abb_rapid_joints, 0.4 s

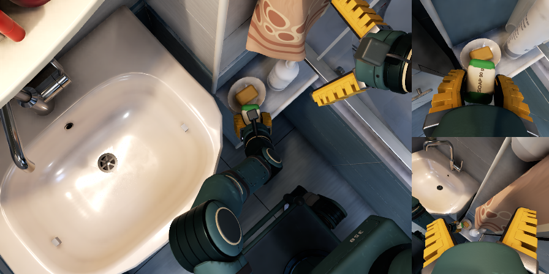R joints 17 -8 18 124 6 18 116, 508 -203 642, 73 25 -64, 60 -69 41, 87. L joints -11 91 12 94 14 -38 130, 515 -165 78, 52 -40 -75, -61 -79 0, 47. Torso joints 104. Camera 491 31 1171, 7 -7 -100, -67 -74 0
T_ROB_R: MoveAbsJ [16.8,-8.3,17.9,123.7,6.5,17.5,116.4], vmax, fine, tool0;
T_ROB_R: g_MoveTo 87.0;
T_ROB_L: MoveAbsJ [-10.9,90.6,12.0,93.8,14.5,-38.0,129.7], vmax, fine, tool0;
T_ROB_L: g_MoveTo 47.3;
Set_torso [103.7];

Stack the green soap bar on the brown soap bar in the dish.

T_ROB_R: MoveAbsJ [16.7,-8.3,17.7,123.7,6.6,17.5,116.3], vmax, fine, tool0;
T_ROB_L: MoveAbsJ [-11.8,91.4,12.0,90.7,15.9,-35.8,128.9], vmax, fine, tool0;
T_ROB_L: g_MoveTo 37.1;
